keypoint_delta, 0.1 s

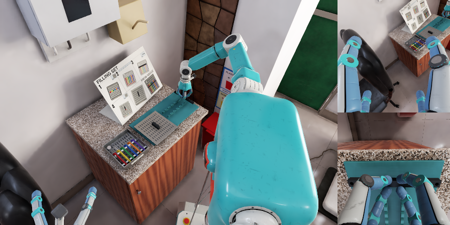R 104 978 1045, 0 100 1, 3 1 -100, 15, tips 0 -14 121, 16 0 123, 0 15 122, -15 0 123. L -210 492 160, -32 52 79, 75 -38 55, 126, tips 0 73 123, 73 0 123, 0 -73 123, -73 0 123. Base. Camera 1792, 1 74 68, 100 -1 0

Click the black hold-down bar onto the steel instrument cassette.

R479471458487498504482501534t500508496i484500491m500485492r516500492 L500500500 B500500500
